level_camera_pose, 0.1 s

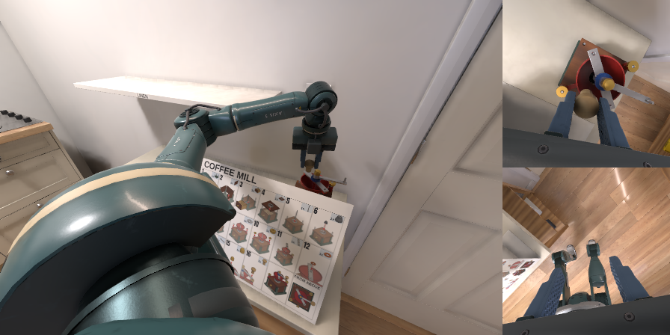R 382 136 -12, 0 100 0, 54 0 -84, 60. L 181 309 474, 11 98 19, 98 -7 -21, 29. Base. Head 57 34. Camera 554, 0 56 83, 100 0 0
R595534247500600500554500416060 L545577369511598519598493479029 B500500500 E500500

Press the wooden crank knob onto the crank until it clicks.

R596534247 L558572366508599511599493485000
